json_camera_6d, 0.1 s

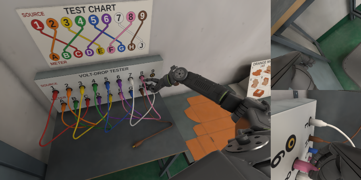R 52 -43 715, -95 -24 20, -6 76 64, 9, tips 12 28 104, 21 52 106, 5 49 105, -8 34 48, -18 34 44. L -232 614 496, 9 88 46, 37 40 -84, 81, tips 13 10 103, 18 -89 104, 3 -90 105, -11 -90 102, -24 -88 86. Base. Head -26 47. Camera 1574, 0 -68 -73
{"right": {"position": [0.052, -0.043, 0.715], "rotation": [0.311, -0.600, 0.737, -0.058, 0.763, 0.644], "gripper": 0.009, "thumb": [0.012, 0.028, 0.104], "index": [0.021, 0.052, 0.106], "middle": [0.005, 0.049, 0.105], "ring": [-0.008, 0.034, 0.048], "little": [-0.018, 0.034, 0.044]}, "left": {"position": [-0.232, 0.614, 0.496], "rotation": [0.924, -0.245, 0.293, 0.371, 0.397, -0.839], "gripper": 0.081, "thumb": [0.013, 0.010, 0.103], "index": [0.018, -0.089, 0.104], "middle": [0.003, -0.090, 0.105], "ring": [-0.011, -0.090, 0.102], "little": [-0.024, -0.088, 0.086]}, "base": [0.000, 0.000, 0.000], "head": [-0.449, 0.820]}

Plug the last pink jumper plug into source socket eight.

{"right": {"position": [0.051, -0.046, 0.717], "rotation": [0.311, -0.600, 0.737, -0.058, 0.762, 0.645], "gripper": 0.000, "thumb": [0.014, 0.041, 0.099], "index": [0.019, 0.041, 0.103], "middle": [0.005, 0.043, 0.102], "ring": [-0.008, 0.035, 0.047], "little": [-0.018, 0.034, 0.044]}, "left": {"position": [-0.232, 0.614, 0.496], "rotation": [0.924, -0.245, 0.293, 0.371, 0.397, -0.840], "gripper": 0.081, "thumb": [0.013, 0.010, 0.103], "index": [0.018, -0.089, 0.104], "middle": [0.003, -0.090, 0.105], "ring": [-0.011, -0.090, 0.102], "little": [-0.024, -0.088, 0.086]}, "base": [0.000, 0.000, 0.000], "head": [-0.448, 0.820]}
